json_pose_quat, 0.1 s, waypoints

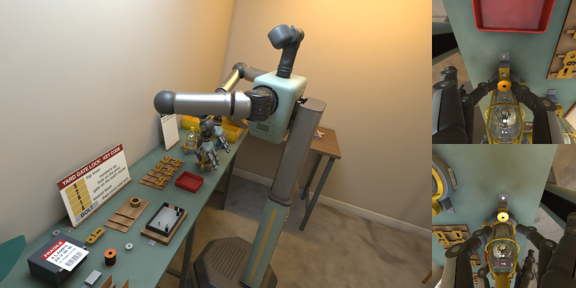R 358 -51 108, -5 16 -99, -96 -27 0, 41, tips 0 -30 145, 23 103 129, 0 29 146, -23 103 129. L 339 69 86, 2 -17 -99, 100 7 1, 19, tips 0 20 144, 23 -86 142, 0 -17 145, -23 -79 145. Base. Camera -190 1159 824, 35 -82 -46, -87 -47 16
{"right": {"position": [0.358, -0.051, 0.108], "rotation": [0.051, -0.794, 0.603, 0.069], "gripper": 0.041, "thumb": [0.000, -0.030, 0.145], "index": [0.023, 0.103, 0.129], "middle": [0.000, 0.029, 0.146], "ring": [-0.023, 0.103, 0.129]}, "left": {"position": [0.339, 0.069, 0.086], "rotation": [0.063, 0.679, 0.729, -0.055], "gripper": 0.019, "thumb": [0.000, 0.020, 0.144], "index": [0.023, -0.086, 0.142], "middle": [0.000, -0.017, 0.145], "ring": [-0.023, -0.079, 0.145]}, "base": [0.000, 0.000, 0.000]}

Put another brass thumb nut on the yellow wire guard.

{"right": {"position": [0.358, -0.050, 0.108], "thumb": [0.000, -0.032, 0.145], "index": [0.023, 0.102, 0.129]}, "left": {"position": [0.338, 0.070, 0.083], "rotation": [0.064, 0.675, 0.733, -0.055], "gripper": 0.004, "thumb": [0.000, 0.008, 0.139], "middle": [0.000, 0.002, 0.137], "ring": [-0.023, -0.078, 0.145]}}
